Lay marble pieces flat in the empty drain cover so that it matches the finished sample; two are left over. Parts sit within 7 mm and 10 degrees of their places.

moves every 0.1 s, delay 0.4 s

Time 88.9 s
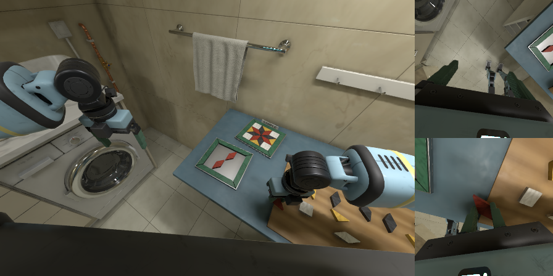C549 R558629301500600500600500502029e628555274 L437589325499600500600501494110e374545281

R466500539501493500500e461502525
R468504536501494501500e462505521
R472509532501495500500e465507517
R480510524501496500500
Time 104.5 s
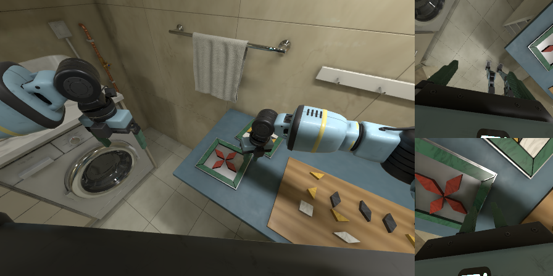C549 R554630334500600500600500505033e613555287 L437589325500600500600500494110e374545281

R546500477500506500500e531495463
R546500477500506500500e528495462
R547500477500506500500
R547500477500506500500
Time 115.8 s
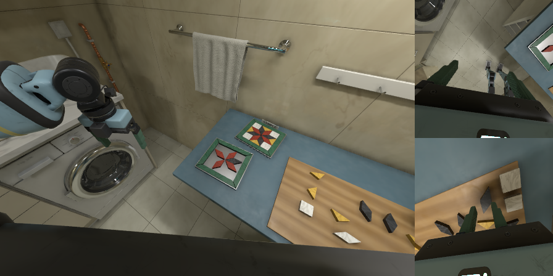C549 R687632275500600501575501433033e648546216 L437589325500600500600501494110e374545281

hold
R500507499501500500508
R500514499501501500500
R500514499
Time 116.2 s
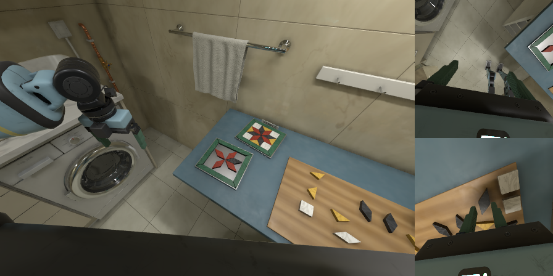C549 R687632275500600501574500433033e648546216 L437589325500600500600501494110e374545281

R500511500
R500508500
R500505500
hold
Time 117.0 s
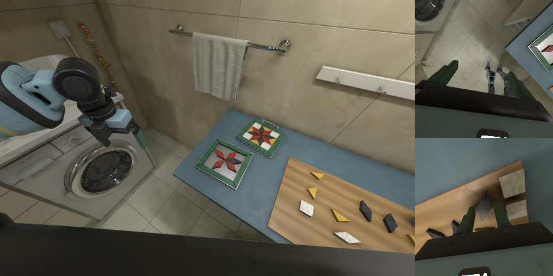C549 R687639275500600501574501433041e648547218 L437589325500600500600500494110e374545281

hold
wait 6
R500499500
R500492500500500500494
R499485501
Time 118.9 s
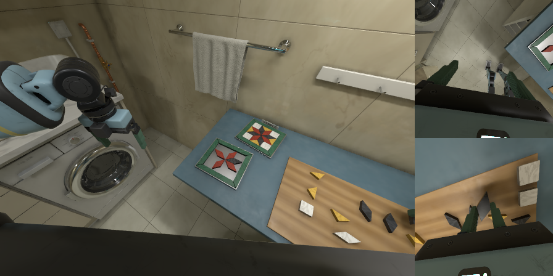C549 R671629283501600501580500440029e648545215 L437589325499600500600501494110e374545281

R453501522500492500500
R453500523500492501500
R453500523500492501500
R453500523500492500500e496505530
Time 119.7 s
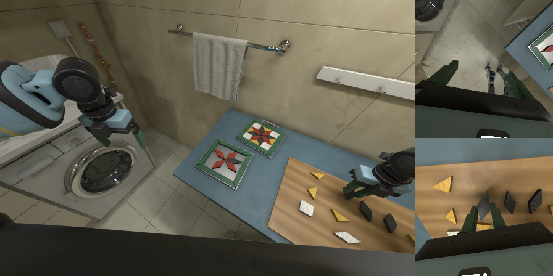C549 R627630304499600500593501463029e647550233 L437589324499600500600501494110e374545281

R453500523500492501500
R452500522500492501500
R453500522500492500500e479505538
R453500523501492500500e475504539
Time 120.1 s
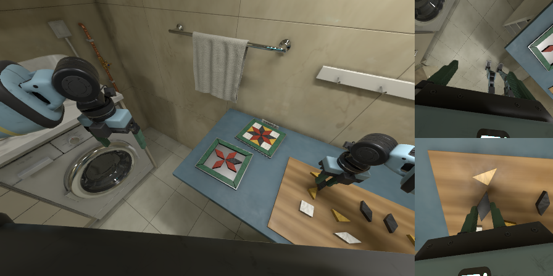C549 R606629314500600501597500475029e642553249 L437589324499600500600501494110e374545281

R453500523501492500500e473505537
R453501522500492500500e470505537
R453500523500492500500e468505535
R453499523500492500500
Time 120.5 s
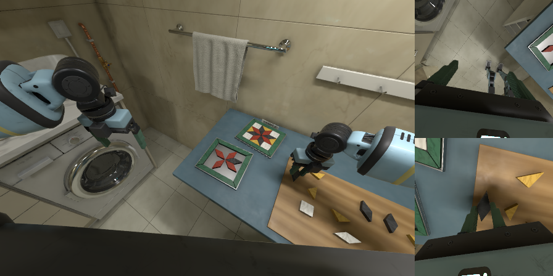C549 R588629323499600501599501485029e633556266 L437589325499600500600501494110e374545281

R453499523500492500500
R453500522500492500500
R452500522501492500500
R453500523501492500500e456501524
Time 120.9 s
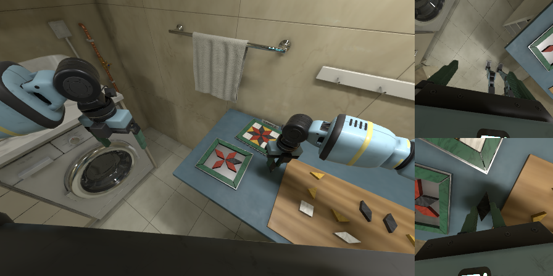C549 R567629333499600500600501497029e619559281 L437589325499600500600501494110e374545281

R454500523500492501500e454500521
R457503521500493501500e454502518
R462507518501494500500
R473508513501495500500
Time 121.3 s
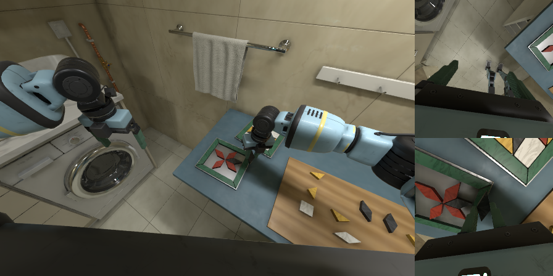C549 R546630343500600500600500510029e600561293 L437589325499600500600501494110e374545281

R483506508501497500500
R492504504
R497502501500499500500
hold
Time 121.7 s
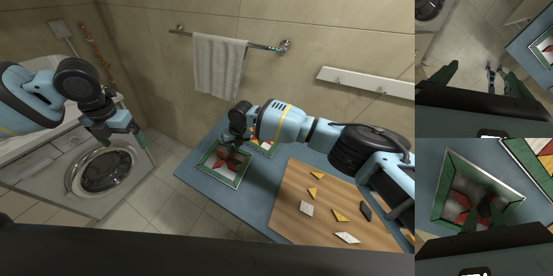C549 R527632352499600500598501521029e582562299 L437589324499600500600501494110e374545281

hold
hold
R501504500
R501507500
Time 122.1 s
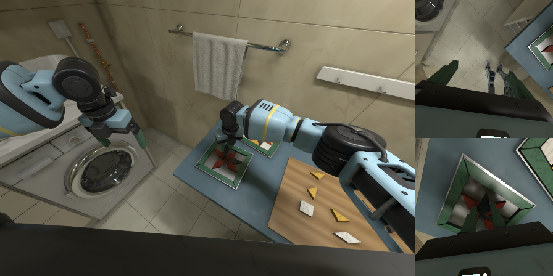C549 R525633353499600500597501522029e579563300 L437589325500600500600501494110e374545281

R501508500
R501507501
R500507500
R499506499
R499505499
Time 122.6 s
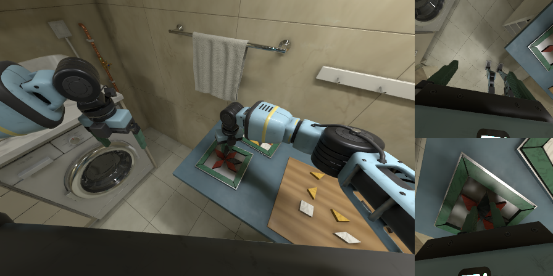C549 R525635353499600500597501522029e579564299 L437589325500600500600500494110e374545281

R500504500
hold
hold
hold
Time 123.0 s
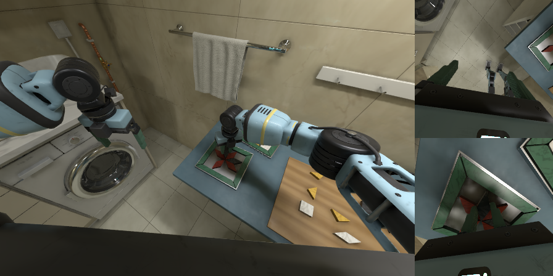C549 R525638353499600500597501522029e578566299 L437589325500600500600501494110e374545281

R500500500500500500510
R500500500500500500504
R500496500
R500490500
R505483498500502500500
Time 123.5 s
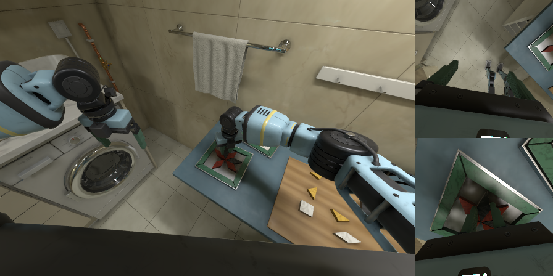C549 R525639353499600500597501522033e578566299 L437589325500600500600501494110e374545281

R513478493500504500500
R525481487500507500500
R537490480500510500500e545491488
R545498475500512500500e549494483
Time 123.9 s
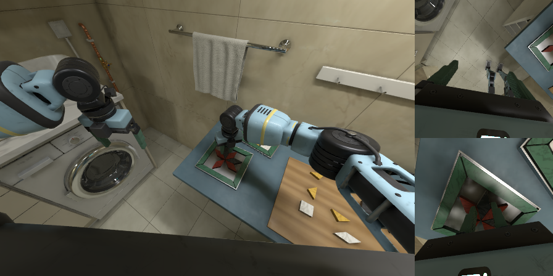C549 R525636353499600500598501522033e580564299 L437589325500600500600500494110e374545281

R546499475499512500500e548496479
R545500475499512500500e545498476
R545500475500512500500e543497473
R546500475500512500500e541496471
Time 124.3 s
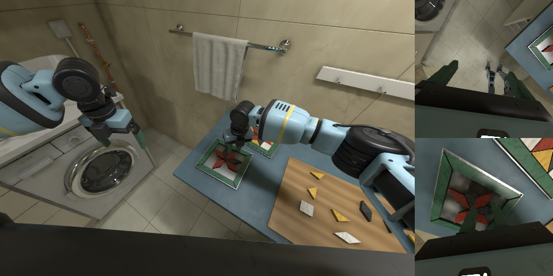C549 R541629345499600501600501507033e599560294 L437589325500600500600500494110e374545281

R546501475499512500500e538496469
R546501475499513500500e535496467
R545499475500513500500
R545501474500512500500
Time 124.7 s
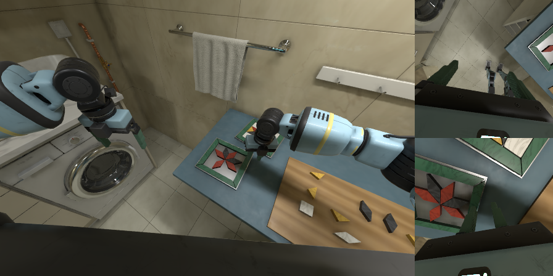C549 R561629334499600501599501489033e618559282 L437589325500600500600500494110e374545281

R545501475499512500500
R546500476499512500500
R546500475500512500500
R545500475500512500500
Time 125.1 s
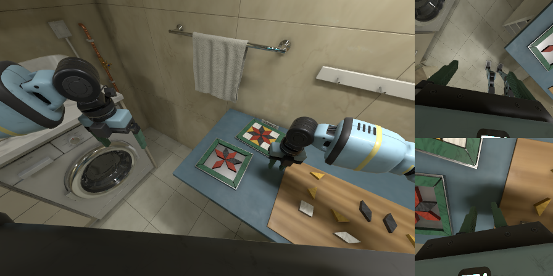C549 R578629324499600501596501472033e633557266 L437589325500600500600500494110e374545281

R545500475500512500500
R546500475500512500500
R546499475500512500500
R545500475500513500500
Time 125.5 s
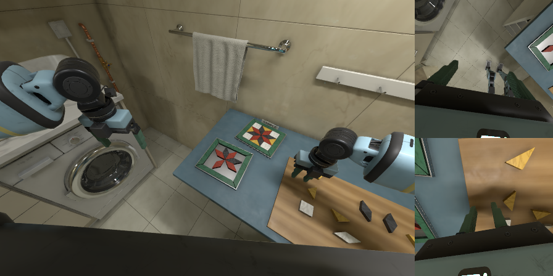C549 R599630313499600501589501455033e642554248 L437589325500600500600500494110e374545281

R545500475500513500500
R546500475499512500500
R546500475499512499500
R545500475500512499500
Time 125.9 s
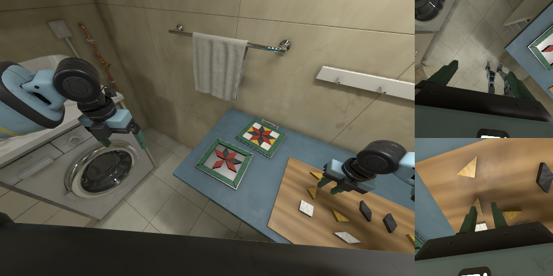C549 R619629302499600502579501439033e647550231 L437589325500600500600500494110e374545281

R545500475500512500500
R544501476500512500500e499495478
R540502478500511500500e499497482
R532504482500509500500e500499488
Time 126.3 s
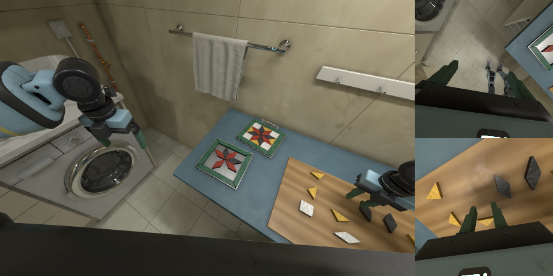C549 R639630290500600501566501425033e648545217 L437589325500600500600500494110e374545281

R522505489501506500500
R512507494500503500500
hold
R501500500
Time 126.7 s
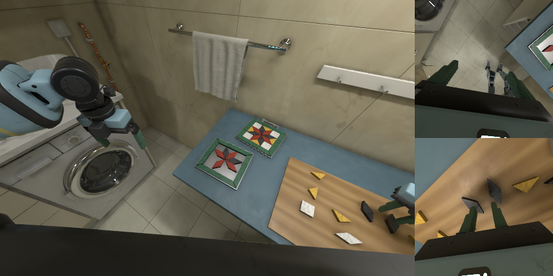C549 R659630280500600501551501414033e648543209 L437588324500600501600500494110e374545281

hold
hold
hold
R500507500500500499508
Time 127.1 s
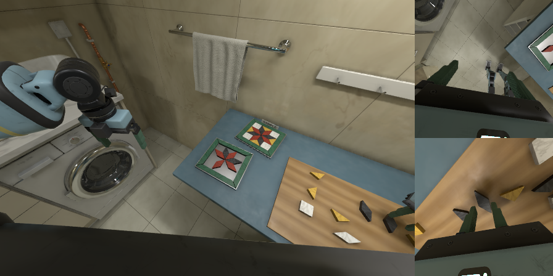C549 R662632278500600502549502413033e648543209 L437589325500600500600500494110e374545281

R500513500
R500513500499500500500
R500511501
R499508501
R500505500
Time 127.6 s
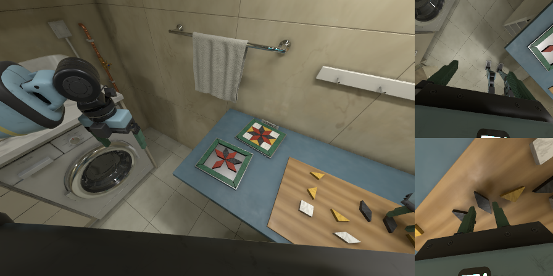C549 R662635278500600501549501413041e648544210 L437589325500600500600500494110e374545281

hold
hold
hold
R500500500500500500484
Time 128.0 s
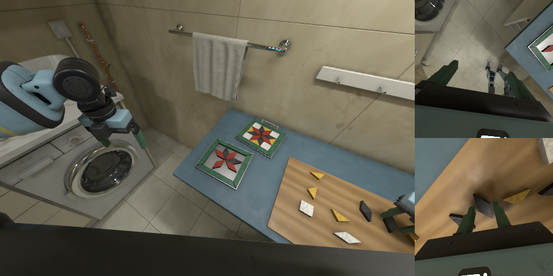C549 R662638278500600501549500413041e648545212 L437589325500600500600501494110e374545281

hold
hold
hold
R500496500
R500488500500500500494
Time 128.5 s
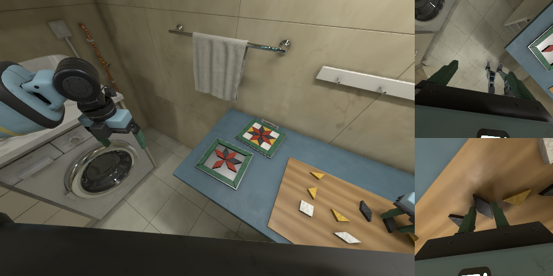C549 R662639278500600501549501413029e648545212 L437589325500600500600501494110e374545281

R495482502500499500500
R486478505500498500500
R474482510500497500500
R462491515500497500500
R455499518500496500500
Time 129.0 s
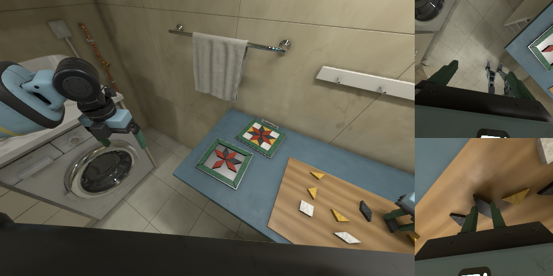C549 R662635278500600501549501413029e648544210 L437589325499600500600501494110e374545281

R453501519500495501500
R454500518500495501500
R454500518500495500500
R453500518500495500500
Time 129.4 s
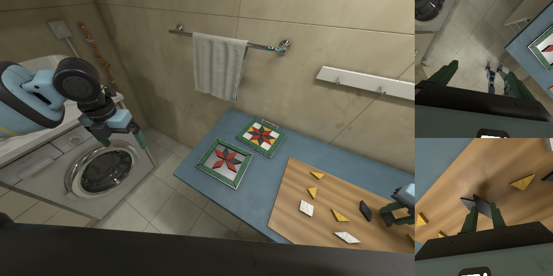C549 R649629283501600501553501415029e648544213 L437589325499600500600501494110e374545281

R453500518500495501500
R453500519500495501500
R453500519500495500500e495508535
R453500518500495500500
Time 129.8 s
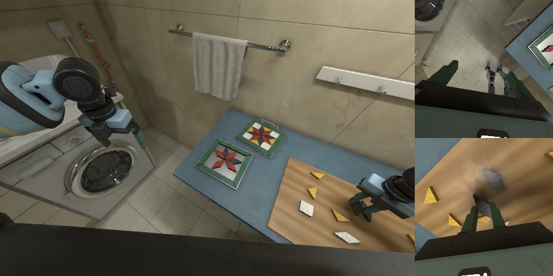C549 R625629292500600501560500420029e648547223 L437589325499600500600501494110e374545281

R454499518500495500500
R454501518500496500500
R453500518500495500500
R453500518500495500500e481508541
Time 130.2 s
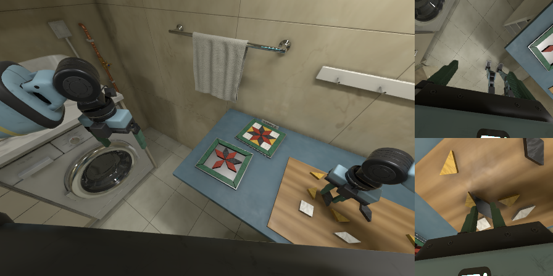C549 R607629300500600501565501424029e646552239 L437589325499600500600501494110e374545281

R454500519501495501500e477507541
R454500519501495501500e475507539
R453500518500495500500
R453500518500495500500
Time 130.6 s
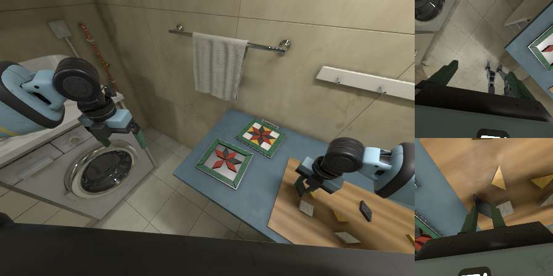C549 R584629308500600500571500430029e639556257 L437589325499600500600501494110e374545281

R453500518500496500500
R454500518500496500500
R453499518501495500500e463503531
R454499518501495500500e461501529
